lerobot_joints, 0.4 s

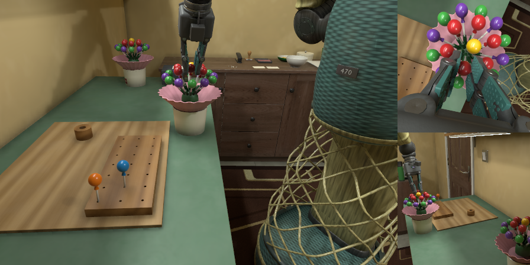R joints 158 7 14 123 -38 -55 -28, 576 -222 225, -10 -35 -93, -93 37 -4, 20. Torso joints 615. Camera 917 392 380, -46 -76 -46, -86 51 2
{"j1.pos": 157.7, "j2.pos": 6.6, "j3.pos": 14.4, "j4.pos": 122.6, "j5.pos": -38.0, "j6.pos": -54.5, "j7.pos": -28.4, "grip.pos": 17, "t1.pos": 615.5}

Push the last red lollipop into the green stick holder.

{"j1.pos": 157.2, "j2.pos": 6.4, "j3.pos": 13.9, "j4.pos": 123.2, "j5.pos": -38.5, "j6.pos": -53.4, "j7.pos": -28.0, "grip.pos": 11, "t1.pos": 615.5}
